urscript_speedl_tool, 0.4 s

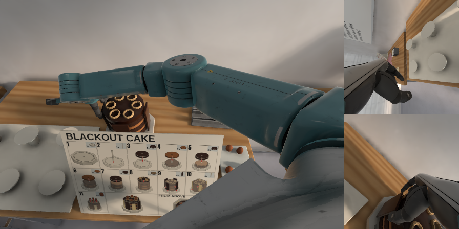R -260 490 417, -2 100 0, 1 0 100, 44, tips 15 6 125, 15 86 125, 7 43 70. L -576 433 96, -34 87 -36, 72 -1 -70, 21, tips 15 -22 124, 16 -72 126, 6 -43 74. Base. Head -31 52. Camera 1485, 0 79 61, 100 0 0

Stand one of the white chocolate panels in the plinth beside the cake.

speedl(in_tool([0.018, 0.000, -0.101, 0.00, 0.00, 0.00]), a=5) # right
rq_move(138) # right
set_thumb([0.000, 0.000, 0.000]) # right
set_index([0.000, 0.000, 0.000]) # right
set_middle([0.000, 0.001, 0.004]) # right
speedl(in_tool([0.000, 0.000, 0.000, 0.00, 0.00, 0.00]), a=5) # left
rq_move(199) # left
set_thumb([0.000, 0.000, 0.000]) # left
set_index([0.000, 0.000, 0.000]) # left
set_middle([0.000, 0.000, 0.000]) # left
set_base([0.000, 0.000, 0.000])
set_head([0.00, 0.00])
